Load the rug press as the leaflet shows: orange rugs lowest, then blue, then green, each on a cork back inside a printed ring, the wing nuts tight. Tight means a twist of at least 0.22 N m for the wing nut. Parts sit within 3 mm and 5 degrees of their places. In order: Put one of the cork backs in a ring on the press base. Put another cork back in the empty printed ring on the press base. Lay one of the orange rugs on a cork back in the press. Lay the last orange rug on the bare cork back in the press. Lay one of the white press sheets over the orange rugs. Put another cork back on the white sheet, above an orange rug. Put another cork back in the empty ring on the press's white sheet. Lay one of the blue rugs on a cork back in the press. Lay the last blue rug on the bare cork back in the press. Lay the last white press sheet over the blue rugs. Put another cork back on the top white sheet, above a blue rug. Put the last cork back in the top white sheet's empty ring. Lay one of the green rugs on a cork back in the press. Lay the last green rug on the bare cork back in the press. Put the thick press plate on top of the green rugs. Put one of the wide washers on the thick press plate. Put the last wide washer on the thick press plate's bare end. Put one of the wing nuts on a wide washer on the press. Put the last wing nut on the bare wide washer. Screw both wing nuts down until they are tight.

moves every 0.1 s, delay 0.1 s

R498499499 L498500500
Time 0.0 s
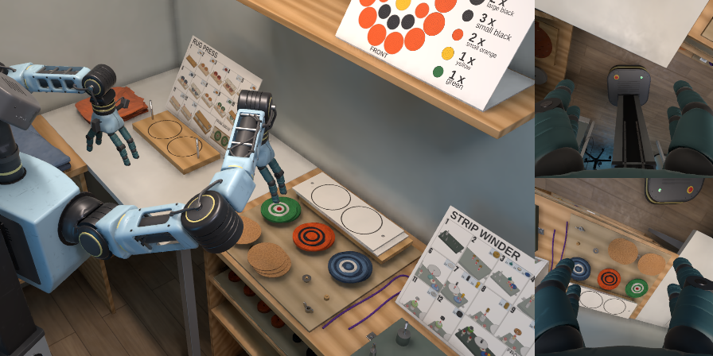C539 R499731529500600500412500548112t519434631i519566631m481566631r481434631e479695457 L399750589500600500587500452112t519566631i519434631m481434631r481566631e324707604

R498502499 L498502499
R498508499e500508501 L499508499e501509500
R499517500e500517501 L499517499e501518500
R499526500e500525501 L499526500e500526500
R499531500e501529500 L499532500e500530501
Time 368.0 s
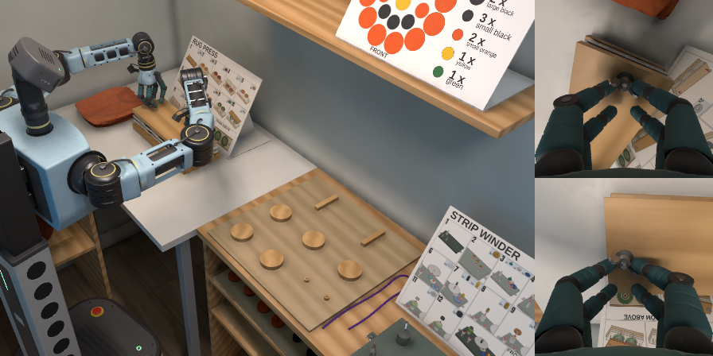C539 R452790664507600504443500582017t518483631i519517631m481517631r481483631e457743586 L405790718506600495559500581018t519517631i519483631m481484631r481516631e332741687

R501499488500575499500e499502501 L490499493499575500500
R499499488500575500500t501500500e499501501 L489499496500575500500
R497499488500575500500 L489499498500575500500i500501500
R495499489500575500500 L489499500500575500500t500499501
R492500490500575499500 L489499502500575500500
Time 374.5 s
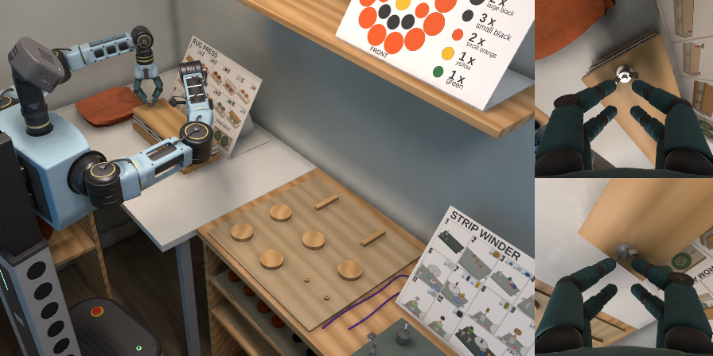C539 R453784662508600500495501600017t519483631i519516631m481517631r481483631e457742587 L403784717503600492592500538017t519517631i519483631m481484631r481516631e333739686

R496501509500425501500 L508501506500425500500
R493505507500425501500e500502499 L506505507500425500500
R491509506501425500500e501502499 L504508508500426500500
R490513504501426500500 L501512509501426500500
R490514502500434500500 L499513509501434500500
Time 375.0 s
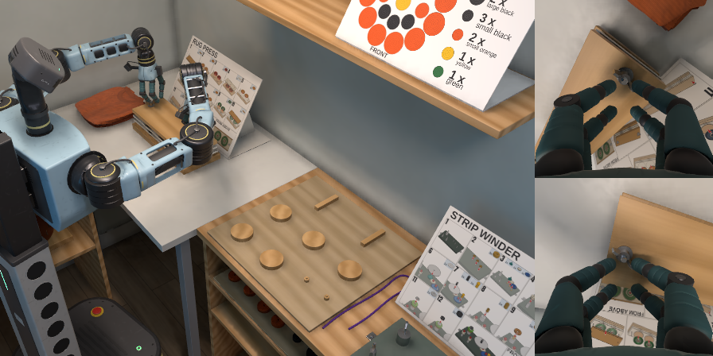C539 R450787666503600507408500538017t519483631i519516631m481517631r481483631e457743586 L405787721508600499506500600017t519517631i519483631m481484631r481516631e333739686

R496511500500475500500 L499511503500475500500
R503506498500523500500 L500507495500522500500
R508502495500558500500e500501499 L499502490500558500500
R509501493500571500500e499499502 L498500488500571500500
R508500491500574499500e499497502 L495499488500574500500
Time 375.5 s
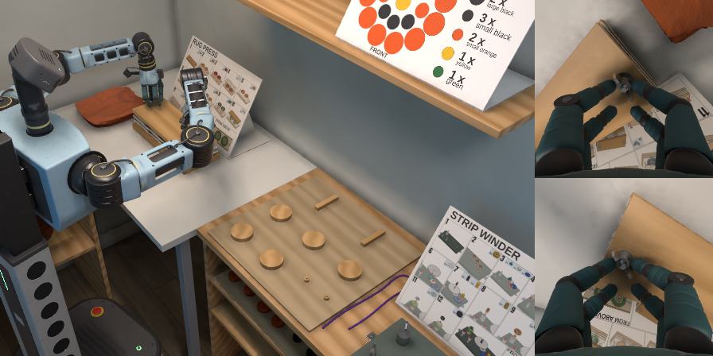C539 R451790665504600506419500559017t519483631i519516631m481517631r481483631e457744586 L405790720508600498529500596017t519517631i519483631m481484631r481516631e332741687

R507500490500575499500 L494500489500575500500
R504499489500575499500 L491500491500575500500
R501499488500575499500 L490500493499575500500
R499499488500575499500 L489499496499575500500
R497500488500575500500e499502501 L489499498500575500500i500501499
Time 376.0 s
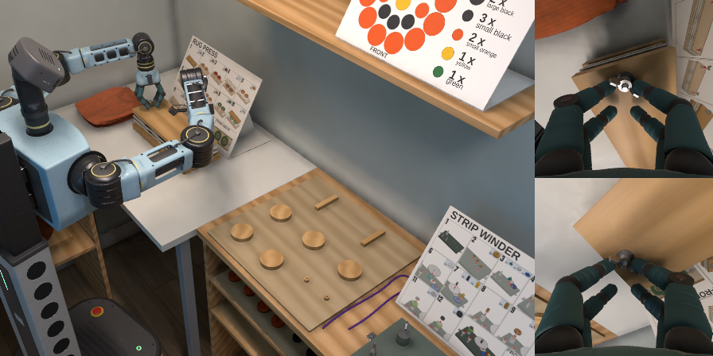C539 R453790661508600498518501598017t519483631i519517631m481517631r481483631e457745586 L402790717501600492599500515018t519517631i519483631m481484631r481516631e332741687

R494500489500575500500 L489499501500575500500
R493499490500575499500 L489499503500575500500t499499500
R491499492500575499500 L491500505500574500500
R490500494500574499500 L492500506500574500500
R489500497500574500500e498505501 L494499507500575500500
